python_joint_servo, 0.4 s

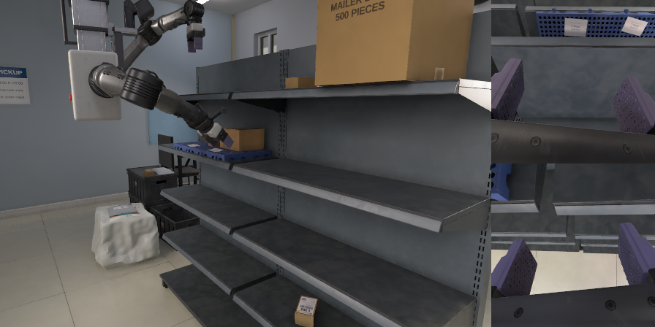R joints 48 81 -71 129 -146 38 51, 459 -339 759, 70 25 -67, 33 -94 0, 86. L joints 140 6 -105 74 -40 97 -116, 448 -33 1183, 0 0 -100, 0 100 0, 94. Torso joints 580. Base. Camera -35 -1597 915, 43 89 -18, 90 -43 0
right.servo_j([0.836, 1.422, -1.235, 2.259, -2.542, 0.668, 0.889])
right.gripper.move(0.086)
left.servo_j([2.443, 0.108, -1.839, 1.284, -0.704, 1.700, -2.029])
left.gripper.move(0.094)
torso.move(0.580)
base.move(0.000, 0.000, 0.000)

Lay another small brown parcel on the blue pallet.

right.servo_j([0.836, 1.420, -1.234, 2.260, -2.545, 0.670, 0.892])
left.servo_j([2.443, 0.109, -1.839, 1.285, -0.705, 1.699, -2.029])
base.move(0.004, -0.023, 0.000)
